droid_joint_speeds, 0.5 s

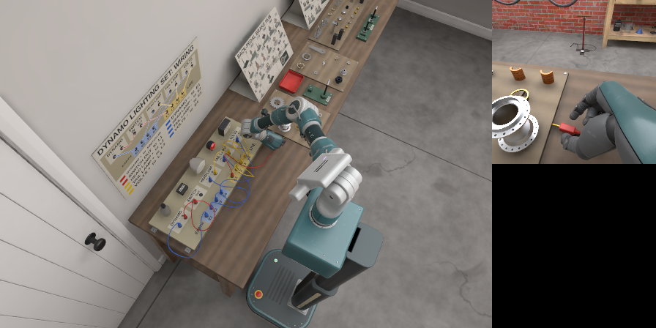R joints 70 49 -123 63 -93 90 39, 370 -501 6, -8 -59 -80, -99 13 0, 12, tips 15 28 124, 15 67 125, 7 44 74, -10 40 66, -21 39 60. Torso joints 876. Base. Camera 104 392 1482, 21 -41 -89, -88 -48 2

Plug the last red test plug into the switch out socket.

[-0.05, -0.01, 0.01, -0.03, 0.01, -0.04, -0.02, 0.87, 0.000, 0.000, 0.000, 0.000, 0.000, 0.000, 0.000, 0.000, 0.000, 0.000, 0.000, 0.000, 0.000, 0.000, 0.000, 0.000, 0.000, 0.000, 0.000]
